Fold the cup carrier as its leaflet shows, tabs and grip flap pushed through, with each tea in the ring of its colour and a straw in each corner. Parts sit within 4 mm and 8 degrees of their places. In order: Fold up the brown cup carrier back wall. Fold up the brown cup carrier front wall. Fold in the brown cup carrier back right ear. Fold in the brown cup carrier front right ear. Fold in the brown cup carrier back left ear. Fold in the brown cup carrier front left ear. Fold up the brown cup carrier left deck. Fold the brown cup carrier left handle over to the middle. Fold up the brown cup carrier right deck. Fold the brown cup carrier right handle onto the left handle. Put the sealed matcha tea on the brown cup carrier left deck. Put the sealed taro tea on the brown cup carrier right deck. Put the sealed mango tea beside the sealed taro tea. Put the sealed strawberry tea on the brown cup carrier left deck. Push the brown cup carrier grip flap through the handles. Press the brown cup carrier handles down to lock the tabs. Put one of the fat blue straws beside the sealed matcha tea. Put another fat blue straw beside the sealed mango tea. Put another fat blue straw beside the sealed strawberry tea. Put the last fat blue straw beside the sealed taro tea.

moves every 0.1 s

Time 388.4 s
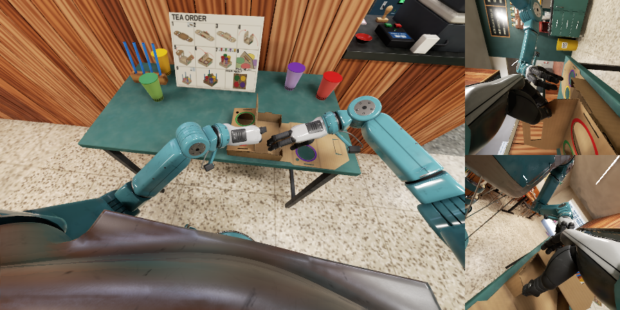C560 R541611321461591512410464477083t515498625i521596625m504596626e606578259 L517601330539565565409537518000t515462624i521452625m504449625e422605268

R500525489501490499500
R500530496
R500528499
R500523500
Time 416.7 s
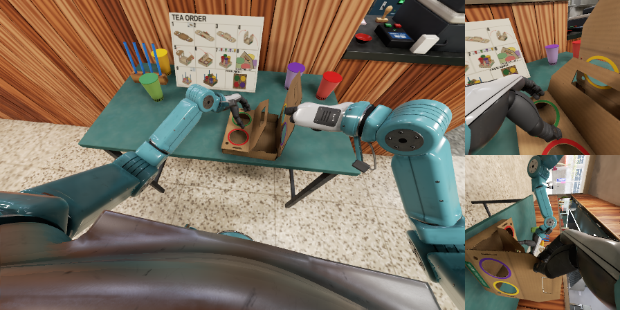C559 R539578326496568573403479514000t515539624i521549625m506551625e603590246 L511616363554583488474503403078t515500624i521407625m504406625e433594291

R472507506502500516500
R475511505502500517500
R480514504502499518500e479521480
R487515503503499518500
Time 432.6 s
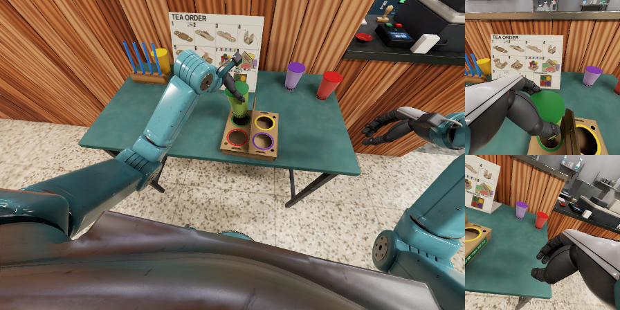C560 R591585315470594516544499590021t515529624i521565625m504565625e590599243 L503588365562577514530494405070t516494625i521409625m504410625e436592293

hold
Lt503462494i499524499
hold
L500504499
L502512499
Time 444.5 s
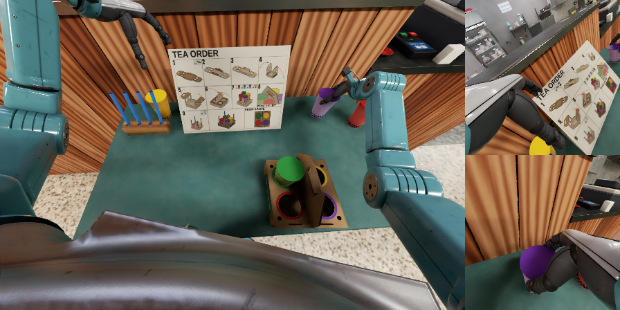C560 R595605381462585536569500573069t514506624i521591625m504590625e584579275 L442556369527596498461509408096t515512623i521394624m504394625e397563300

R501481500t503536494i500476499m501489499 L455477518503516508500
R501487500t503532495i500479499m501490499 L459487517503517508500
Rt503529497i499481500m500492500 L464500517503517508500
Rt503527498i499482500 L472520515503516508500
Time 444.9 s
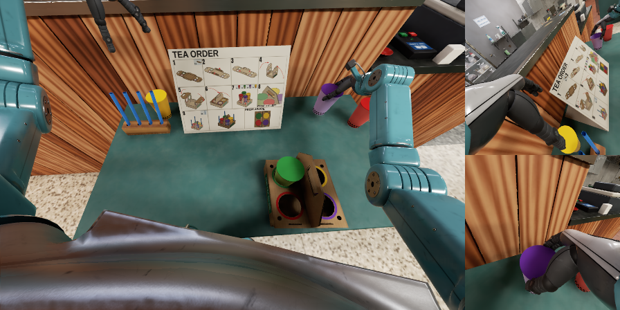C560 R596601381462585536569500573070t514506624i521591625m504590625e584578276 L425553376516599497439507421096t515512623i521394624m504394625e397551304

Rt503525498i499484500m500493499 L480537513503515508500
L489549510503513507500
Rt503531496i500480499m500491499 L496554507502511506500
Rt503534495i500478499 L500556505502510505500
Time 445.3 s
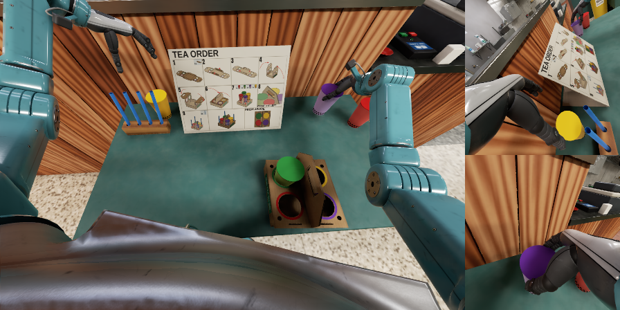C560 R596601381462585536569500573070t515506624i521591625m504590625e584578276 L420574380506600498424503435096t515512623i521394624m504394625e398554304

Rm501490499 L501555505502510505500
L501550504502509504500
Rt503532496m500491499 L501541504501507503500
Ri499480499 L501524502501504502500
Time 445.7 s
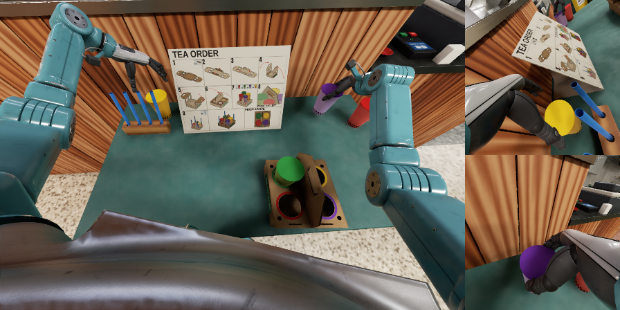C560 R596601381462585536569500573069t515506624i521590625m504590625e584578276 L420592382501600499417500444096t515512623i521394624m504394625e401561303

Rt503531496
hold
Rt503530497i499481500m501492500
Rt503529497
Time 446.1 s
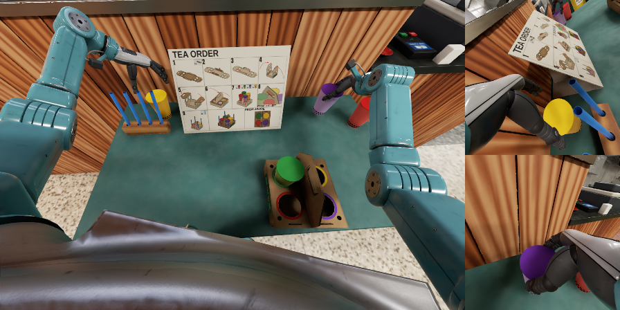C560 R596601381462585536569500573070t515506624i521591625m504590625e584578276 L420594382500600500417500445096t515512623i521394624m504394625e401562303

hold
Rm500491499
Rt503530497i500480500
hold
hold
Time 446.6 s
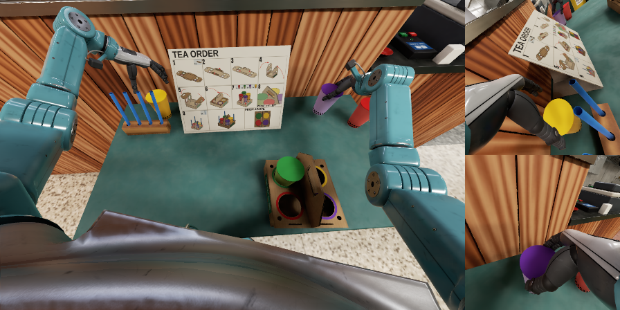C560 R596601381462585536569500573070t515506624i521591625m504590625e584578276 L420594382500600500417500445096t515512623i521394624m504394625e401562303

Rt503531496i499479499 L500500499
Rt503532496i499478499m501491499
Rt503533495m501490499
Rt503533496
Rt503532496
Rm500491499
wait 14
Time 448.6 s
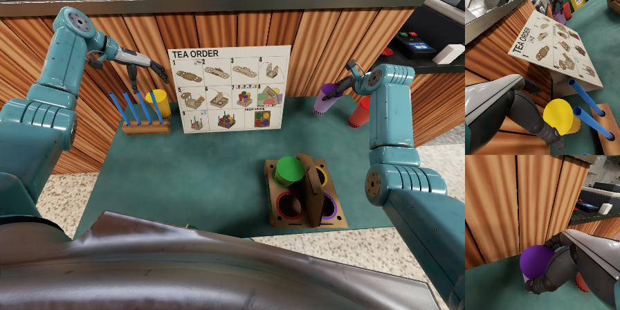C560 R596601381462585536569500573069t515506624i521591625m504590625e584578276 L421594382500600500417500445096t515512623i521394624m504394625e401562303

L500509500
L500517500
L500520500
L500519500
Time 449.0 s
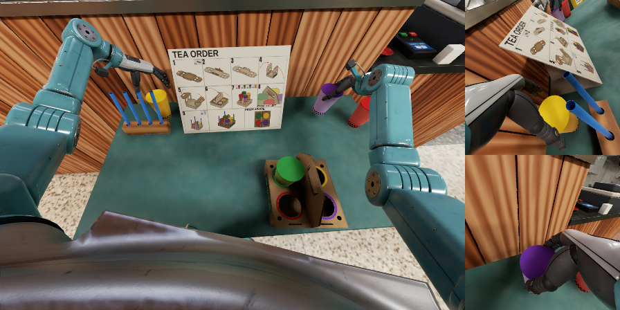C560 R596601381462585536569500573069t515506624i521591625m504590625e584578276 L420601382500600500417500445096t515512623i521394624m504394625e401564302

L500517499
L500516499
Rt502531496i499479500m501491499 L500515500
L500514500
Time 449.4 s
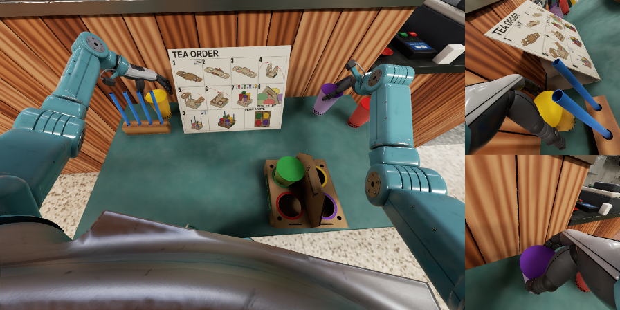C560 R596601381462585536569500573070t515506624i521591625m504590625e584578276 L421607382500600500417500445096t515512623i521394624m504394625e402567301

L500508500
hold
Rt502533495i500478499m501490499
hold
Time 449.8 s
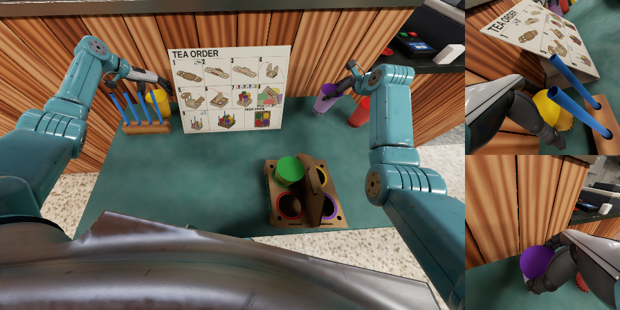C560 R596601381462585536569500573069t514506624i521591625m504590625e584578276 L421609382500600500417500445096t515512623i521394624m504394625e403567301

hold
hold
hold
Rt504531496i499479499m500491499
hold
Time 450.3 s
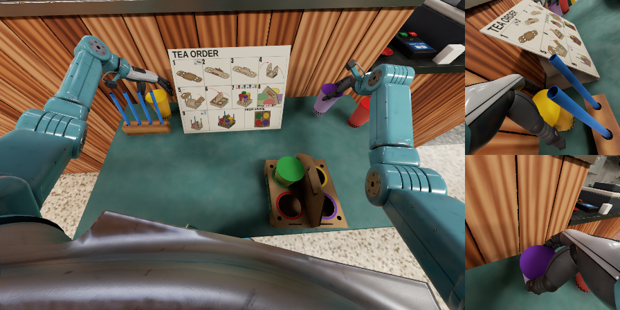C560 R596601381462585536569500573069t514506624i521590625m504590625e584578276 L421609382500600500417500445096t515512623i521394624m504394625e403567301

R499497497t504530497i499480500 Lt500493501i500507501m500503500
R497492485501495501500t503530497 Lt500487501i500513501m500508500
R494486470501490501500i499481500m500492499 Lt500485501i500515501m500512500
R492481459501486501500i499480500 L500500499t500487500i500513500m500512500
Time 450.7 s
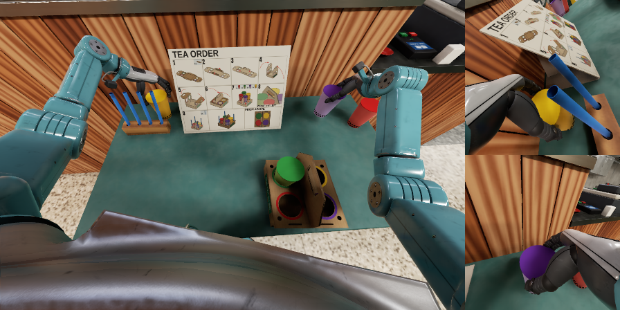C560 R594598375459584534564500577070t515506624i521591625m504590625e587582271 L421609382500600500417500445081t515500624i521407625m504402625e403567301

R490478454501483502500t503531496i499479499m500491499 Lt500499500i500505500m500512500
R489477451501482502500t503533496i499478499 Lt500492500i500504500m500501500
R489477451501482502500m501490499 Lt501476499i499514500m500503500
R489478451500482502500 Lt502460495i499524499m500507500
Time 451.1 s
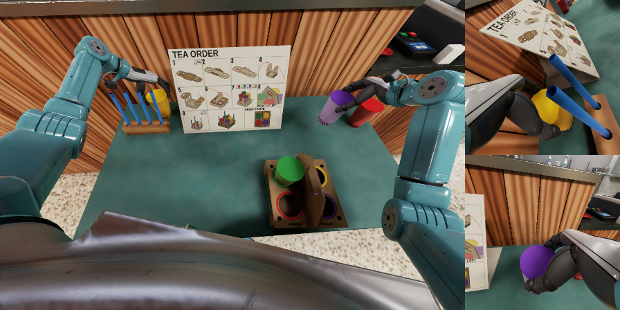C560 R589588352449583523540499592069t515506624i520591625m504590625e594588259 L421609382500600500417500445070t515495624i521410625m504409625e402567301

R489479450500482502500m501491499 Lt503458493i499528498m500511499
R489482449501481502500t502532496 Lt503458491i499532496m501514498
R489486448501481503500 L500497500t503460492i499531496m501513498
R489490448500481503500 L500487500t503462493i499529497
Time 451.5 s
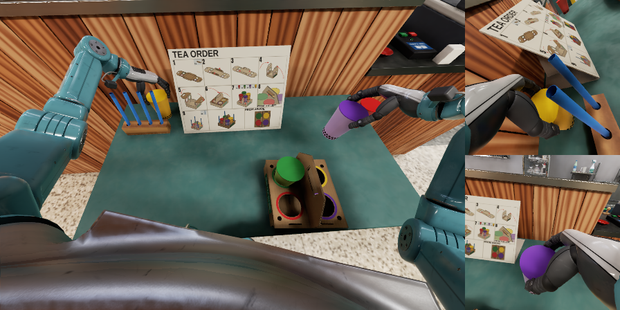C560 R584582330442581511515498599069t515506624i521591625m504590625e600591248 L421608382500600500417500445068t515494624i522410625m504410625e402567301

R488494447500481502500 L500475500t503465495i499526498m500511499
R488499447501481502500 L500464500t502469496i499523499m500509499
R488504447501481502500e506506466 L500457500t502472497i498521499m500508499
R488507448500480503500e508503462 L500453500t502475497i498519499m501507499
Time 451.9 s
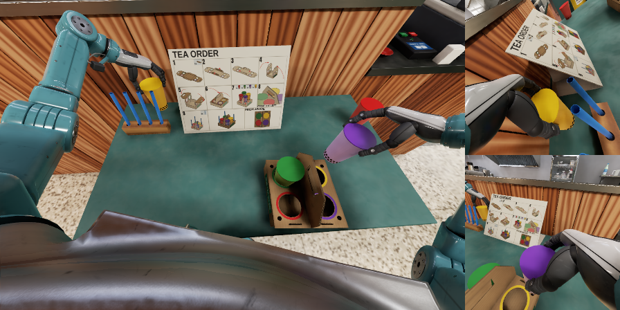C560 R579582310440580498492496600069t515506624i521591625m504590625e603594235 L421596382500600500417500445069t515494624i522410625m504410625e401563303

R488509447500480503500e510500459 L500452500t502476498i499518499
R488509447500481502500e508499458 L500452500t501477498m501506499
R488509449500482502500e506496458 L500453499t501475498i499520499m500507499
R489508454501483502500e505494462 L500452499
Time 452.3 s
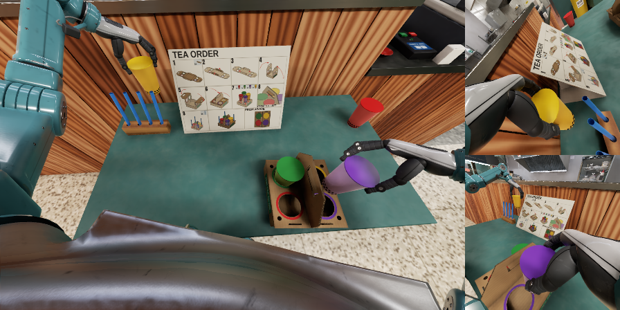C560 R574586288441579483465495594069t515506624i521591625m504590625e605594218 L420576382500600500417500445069t515494624i522410625m504410625e401554306

R491507461501485502500e501497470 L500453499
R495504477500491502500 L501453499t502473497i499521499
R498501491 L502455495500498500500
R500499498 L506468483500492500500t502472497
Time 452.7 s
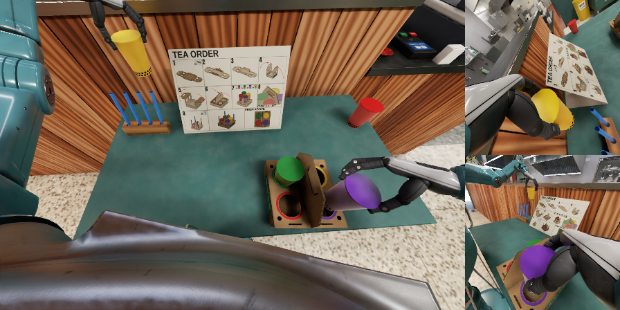C560 R571588277442578475453493588069t515506624i521591625m504590625e605593209 L421554380500600500418500442069t515494624i522410625m504410625e403543309

L510482470500487500500
L512493460500484500500e472525477
L514498455500482500500e465518470
L517502452499481500500t501473497e467513469
